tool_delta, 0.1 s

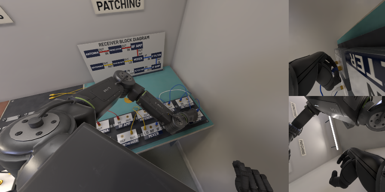R 272 362 35, 7 -8 99, -42 -91 -5, 12, tips 14 22 90, 14 57 91, 5 36 63, -8 34 55, -18 33 50. L 263 555 297, 20 57 80, -98 7 20, 0, tips 13 -34 88, 15 -51 91, 6 -37 53, -8 -36 47, -18 -35 43. Base. Head 29 53. Camera 1448, 0 80 60, 100 0 0

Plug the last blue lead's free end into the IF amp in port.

R500500500t500499500i500500500m500500500r500500499l500500499 L506503503500500501500t506475478i508531473m500500500r500500500l500500500 B500500500
